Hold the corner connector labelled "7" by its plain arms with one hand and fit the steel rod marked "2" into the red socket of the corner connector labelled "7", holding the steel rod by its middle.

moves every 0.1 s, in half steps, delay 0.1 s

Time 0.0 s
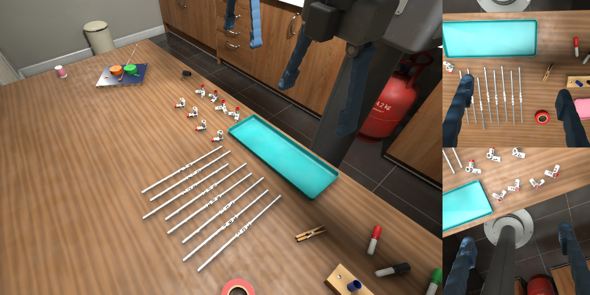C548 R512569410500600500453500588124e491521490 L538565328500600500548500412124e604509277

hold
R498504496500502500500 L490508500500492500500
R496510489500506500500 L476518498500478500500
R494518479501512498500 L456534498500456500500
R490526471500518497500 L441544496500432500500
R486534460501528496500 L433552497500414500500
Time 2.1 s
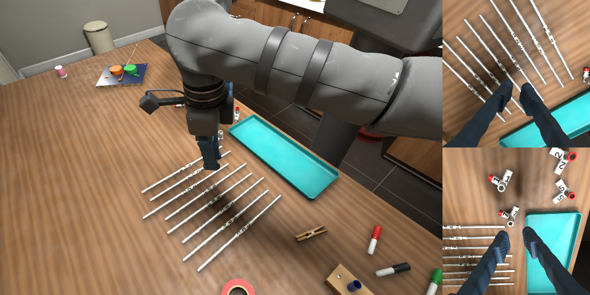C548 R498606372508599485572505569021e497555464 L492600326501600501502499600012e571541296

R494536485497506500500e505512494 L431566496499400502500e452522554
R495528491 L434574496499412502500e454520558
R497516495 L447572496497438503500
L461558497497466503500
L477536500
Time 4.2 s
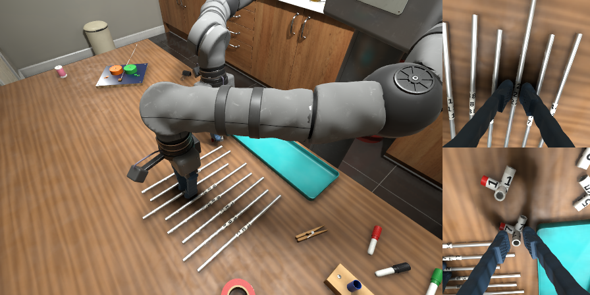C548 R497622369507598483575506566021e500562463 L476626326500600500438500579012e559552314

L500512500500500500496
hold
hold
L500512500500500500490
hold
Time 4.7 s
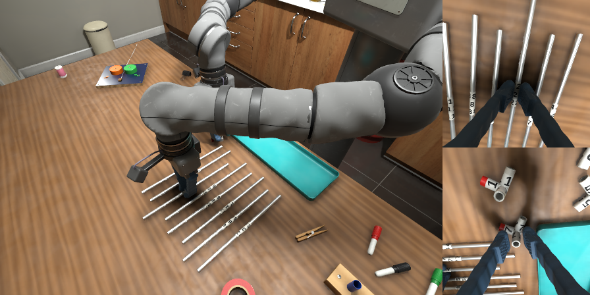C548 R497622369507598483575506566021e500562463 L476626326500600500438500579007e559552314

L500510500500500500497
hold
hold
L500510500
hold
hold
R498500499500500500479
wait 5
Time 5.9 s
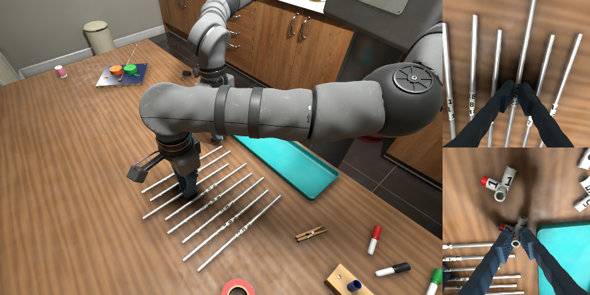C548 R497622369507598483575506566011e500562463 L476627326500600500438500579006e559552314

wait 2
R502490507500496500500
R502480517500490500500
R502480535500476500500
R504488552501462498500
R505498561501456498500e491488549
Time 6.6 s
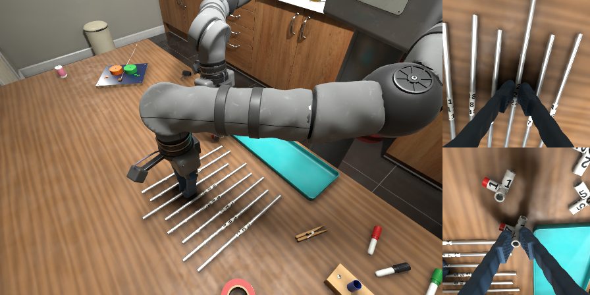C548 R497619371507598483571507571011e499560465 L476627326500600500438500579006e558552314

R506502559501456498500
R505512545501468498500
R501516527501482498500 L500508500
R501514511 L500494500
L500474500
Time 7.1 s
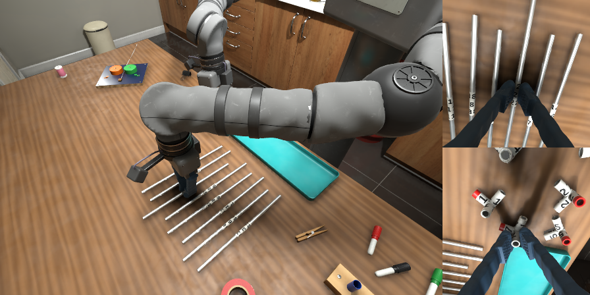C548 R498620382512598486549506587011e498559474 L476627326500600500438500579006e559552314

L497444503
L496422512500502500500
L481430549500506500500
L464452589500508500500
L451476625500510500500
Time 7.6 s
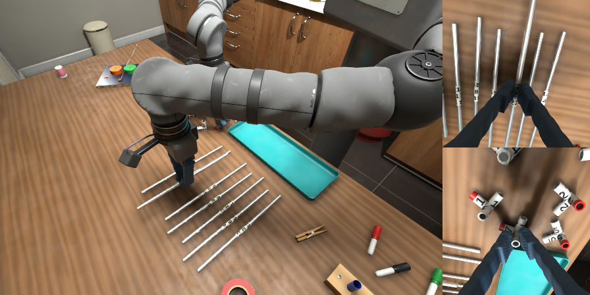C548 R499621383513598487548506588011e498559475 L475616328500600500439500579006e558546313

L446494637500512500500
R500500500 L449506633500512500500
L454520617500512500500
L469542580500508500500
L485560541
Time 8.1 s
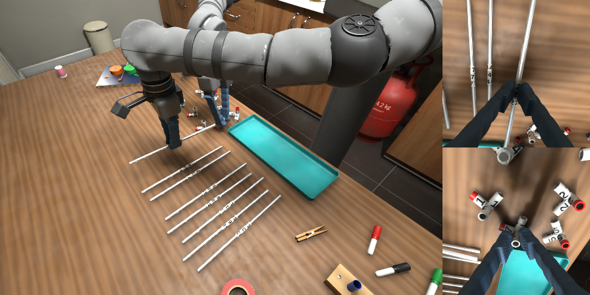C548 R498621383513598487548506587011e498559475 L465614356500600500446500584006e545543335

L494558513
L497544503
L499524502
hold
hold
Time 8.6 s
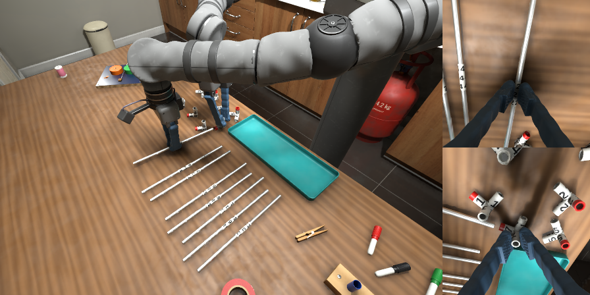C548 R498621383513598487548506587011e498559475 L463625362500600500448500585006e544547345

hold
hold
R498500499499496502500
R496500499497494503500
R493500497
R491500495
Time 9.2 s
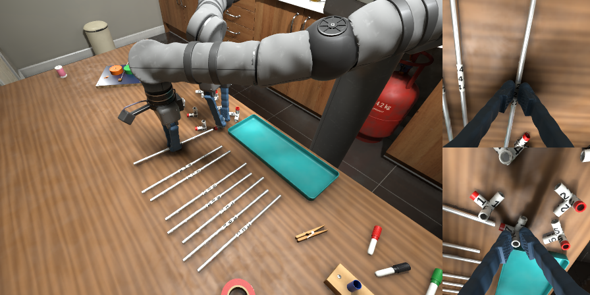C548 R498621383512598486547507588011e498559475 L463625362500600500448500585006e544548345

R492500494
R494500495
R493500497
R491500495
L500500500
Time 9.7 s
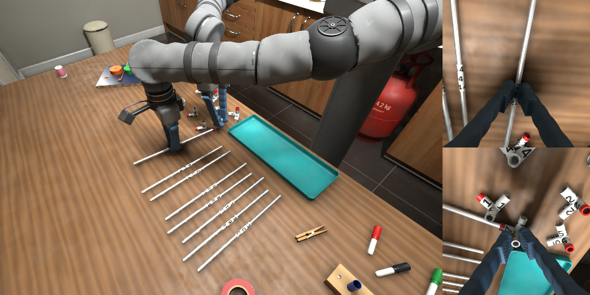C548 R497622382512598486546507589011e497558474 L463625362500600500448500585006e544548345

R495500496 L500502500501502498500
L500504500
L500504500501500498504
R498500499 L500502500501500498500
hold
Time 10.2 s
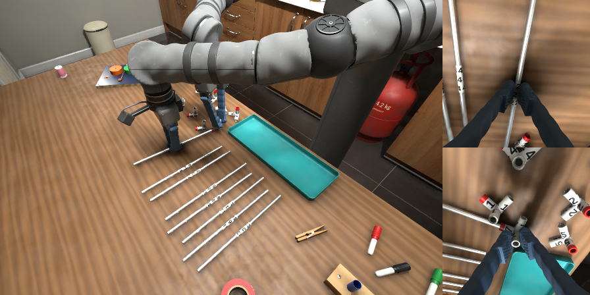C548 R496622381512598486546507589011e497558473 L463626362501600501448500585006e543547346

hold
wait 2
L500504500
L500506500500500500490
hold
hold
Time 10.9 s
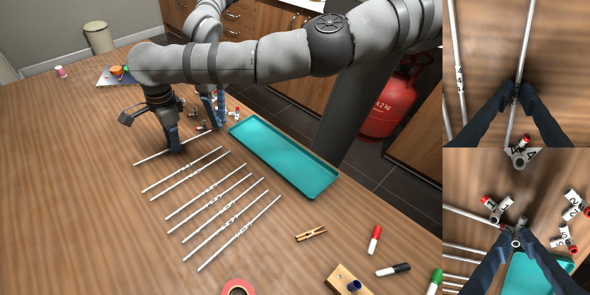C548 R495622381512598486546507589011e497558473 L463626362501600501448500585010e543547347

hold
hold
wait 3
R500504500 L502502501
R497508500499500502500 L505504504499500502500
R497510500 L505504507
